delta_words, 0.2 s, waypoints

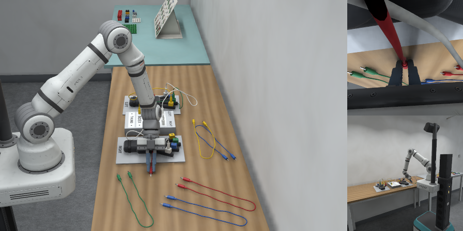R -78 1035 1336, 1 81 -59, 100 0 1, 10. Base. Camera 1051, 1 51 86, 100 -1 0

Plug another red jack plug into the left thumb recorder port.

R up 10 close 10 B500500500
